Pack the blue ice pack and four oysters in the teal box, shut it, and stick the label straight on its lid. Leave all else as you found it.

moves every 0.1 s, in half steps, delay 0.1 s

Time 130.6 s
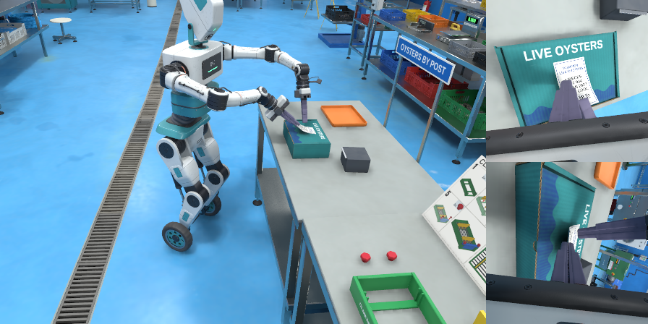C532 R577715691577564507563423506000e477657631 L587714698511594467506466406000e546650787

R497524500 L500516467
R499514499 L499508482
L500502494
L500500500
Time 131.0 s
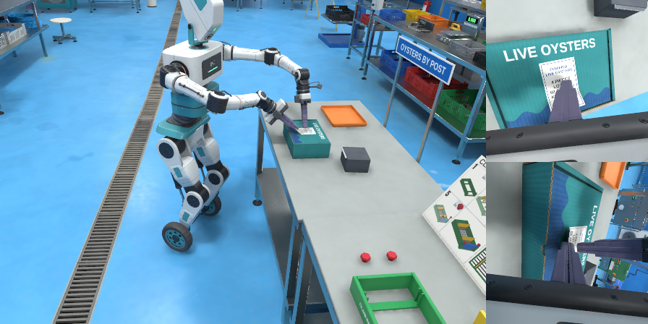C532 R576719691577564507563423506000e477660631 L587718691511594467506466406000e545652780

hold
L500502500
L500514500
L497526500499500501500
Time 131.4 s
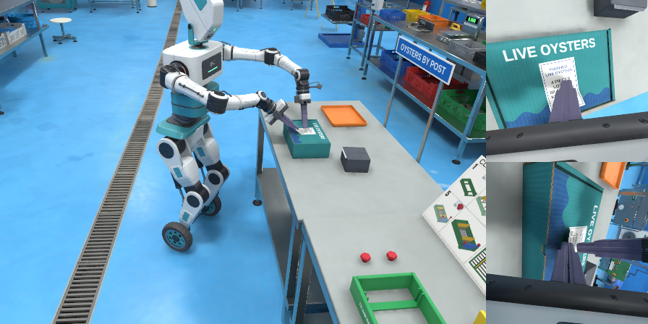C532 R576719691577564507563423506000e477660631 L587719691511594467506466406000e545652780

L497528500
R500500500500500500512 L500520500
L500512500
hold
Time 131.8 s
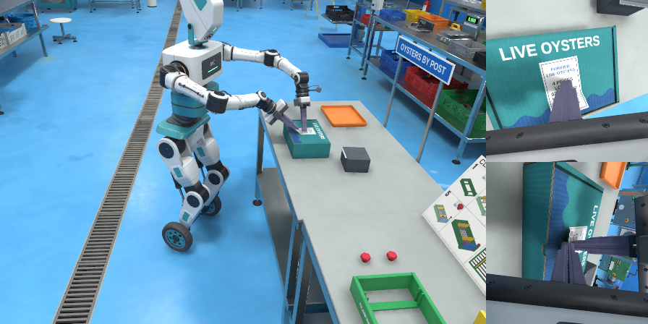C532 R577719691577563507563423506005e477660631 L586722691511593466506465406000e545654780

hold
R497500500
R489496500
R476494498
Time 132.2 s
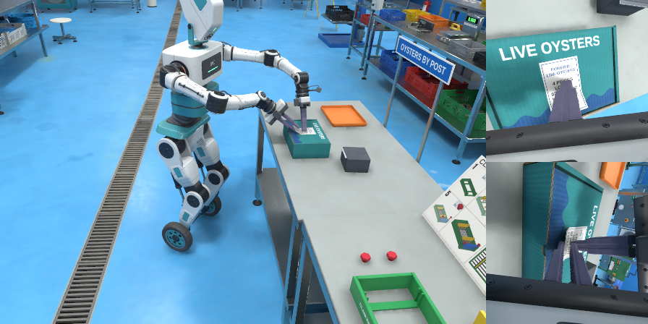C532 R575719691577564507563423506012e476660630 L586722691511593466506465406000e545654780

R469492496
R463490496
R465486497e485488484
R471482494e486484485 L503508500
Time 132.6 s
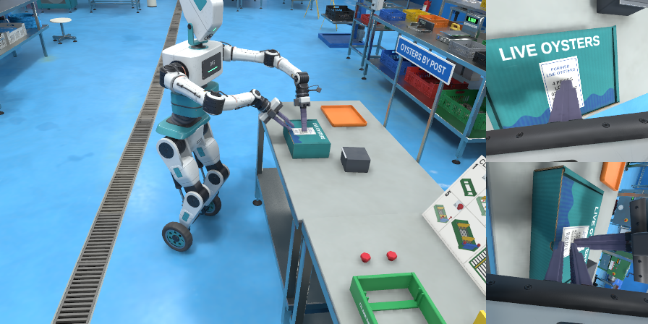C532 R568716691577563507563423506012e473659626 L586722691511593466506465406000e545654780

R482470489e488474484 L506498500
R497458479500500503540e487466482 L514488501e499492499
R504448463500500503540 L537488504
R507440448500500500540 L549494504
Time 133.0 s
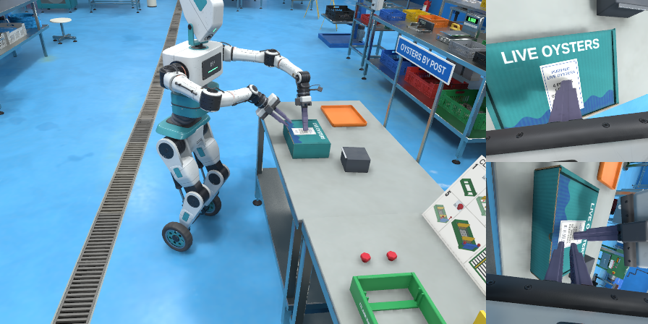C532 R566707686577564507564423506012e469652622 L590720691511594466506466406000e545653779

R506448427500500500540 L535512503
R508452414500500500540 L516522499
R510454410 L506518500
R510456410
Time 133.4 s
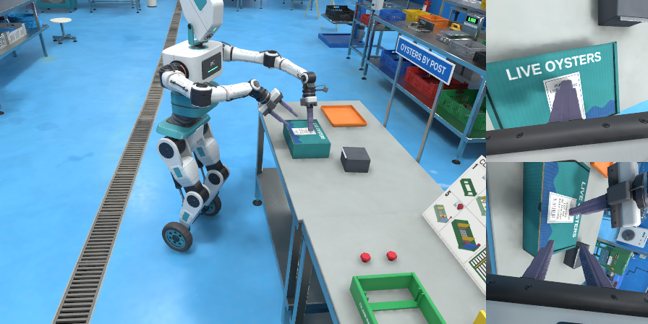C532 R567696669577564507564423506052e459645615 L595722692511593466506465406000e544654775

R511456411e454468477 L503512500
R511456417 L503508500
R507464434 L497496500
R505476452 L486486499
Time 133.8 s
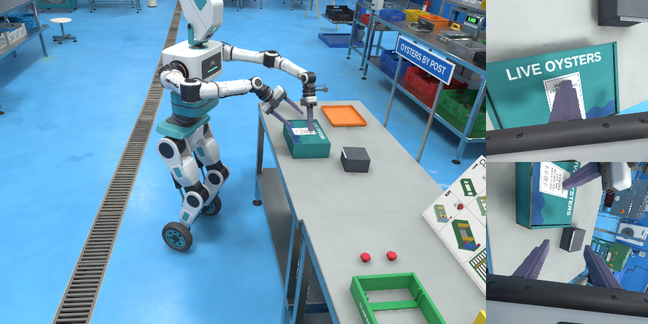C532 R569687651576564507564423506071e451640611 L595722692511594466506466406000e544654775

R504486478 L455482495
L428486495
L421500494
R500502500 L429512494
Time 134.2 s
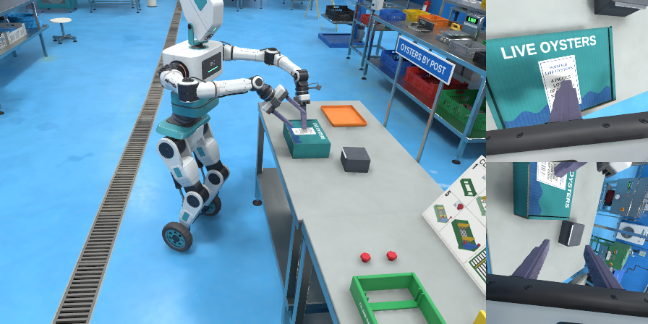C532 R569685648577564507564423506071e450640610 L581719690511593466506466406000e545652783

L455522495
L480528499
L494520500
L494514500
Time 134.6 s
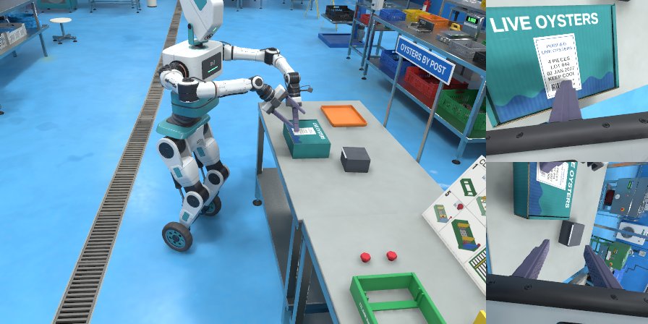C532 R569685648577564507564423506071e450640610 L576722690512593466506465407000e545653784

L494514500501502501500
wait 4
R501502499
hold
hold
R501500499
hold
L496508501
L495490510
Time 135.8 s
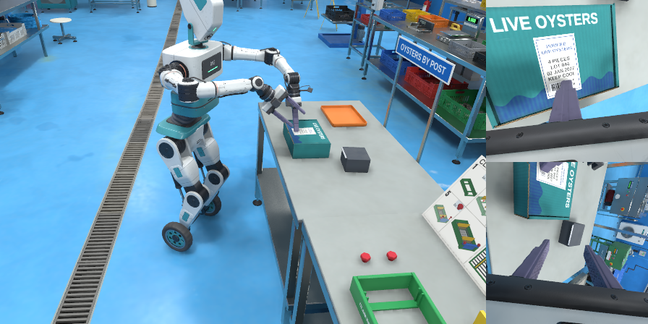C532 R569685648577564507564423506071e450640610 L576722690512593466506465407000e545653784

L495468521501500501540
L497446538500500500540
L496440558500500500540
L495446575500500500540
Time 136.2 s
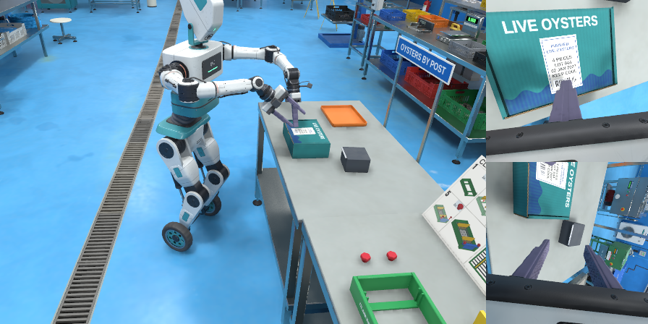C532 R569685648577564507564423506071e450640610 L575714696512593466505465406014e546648793

L492454586501500501540
L492456592501500501527
L492454589
L492454586e475478577
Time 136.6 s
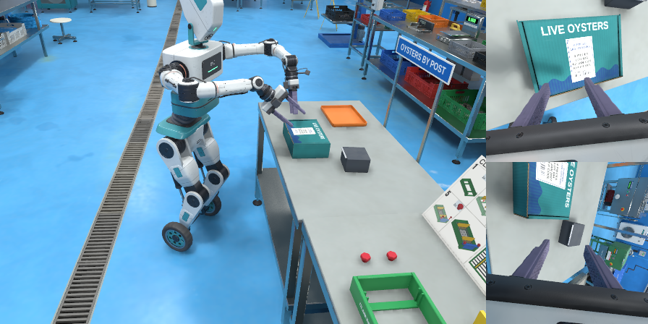C532 R569685648577564507564423506071e450640610 L573704715512593466506465406070e542644812

L492456580
L494464565
L497476544
L498490521
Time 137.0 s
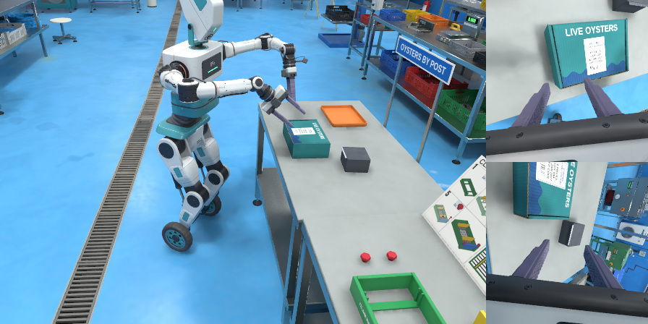C532 R569685648577564507564423506071e450640610 L571695731512593466506465406070e537641824

hold
hold
L501500499
hold
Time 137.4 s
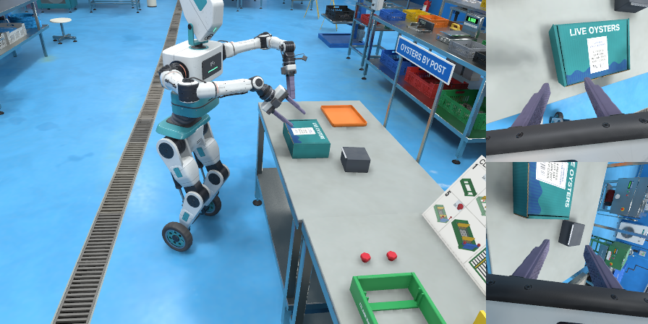C532 R569685648577564507564423506071e450640610 L571694732511594466506466406070e537641825

hold
hold
L503498500
hold
L500500500
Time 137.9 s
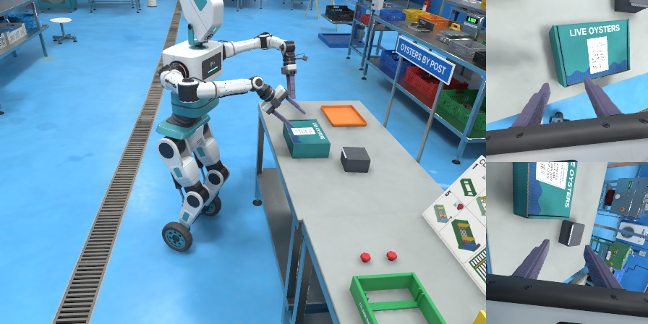C532 R569685648577564507564423506071e450640610 L572694732511594466506466406070e537641824

hold
hold
hold
hold
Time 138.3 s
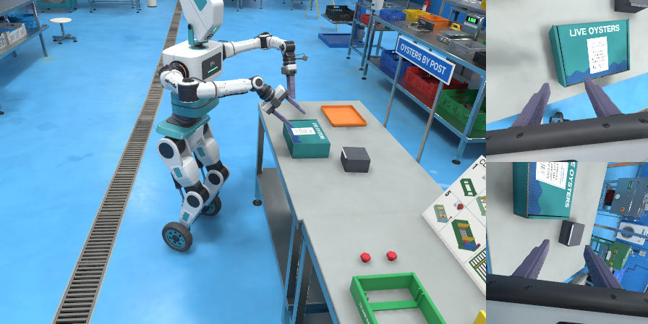C532 R569685648577564507564423506071e450640610 L572694732511594466506466406070e537641824

hold
hold
hold
hold
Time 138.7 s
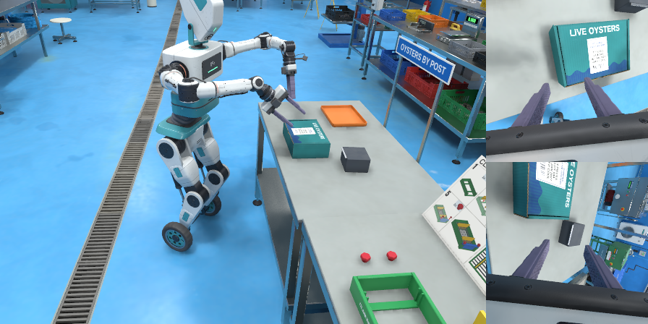C532 R569685648577564507564423506071e450640610 L572694732511594466506466406070e537641824

done
